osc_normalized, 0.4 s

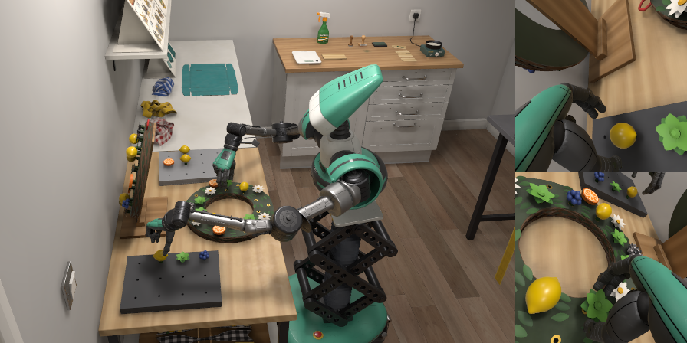R 460 -148 73, 0 0 -100, 57 82 0, 41, tips 15 18 124, 24 73 125, 6 74 125, -10 43 56, -22 41 51. L 720 247 100, 26 13 -96, -44 90 0, 62, tips 15 -8 124, 23 -86 126, 7 -85 125, -10 -40 66, -21 -39 60. Base. Camera 583 1560 1271, -12 -82 -56, -99 13 2

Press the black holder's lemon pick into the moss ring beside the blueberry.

[0.013, 0.000, -0.036, 0.000, 0.000, 0.000, 0.45, 0.000, 0.000, 0.000, 0.000, 0.000, 0.000, 0.000, 0.000, 0.000, 0.000, 0.000, 0.000, 0.000, 0.000, 0.000, 0.000, 0.000, 0.000, 0.000, 0.000, 0.000, -0.30, 0.000, 0.000, 0.000, 0.000, 0.000, 0.000, 0.000, 0.000, 0.000, 0.000, 0.000, 0.000, 0.000, 0.000, 0.000, 0.000, 0.000, 0.000]
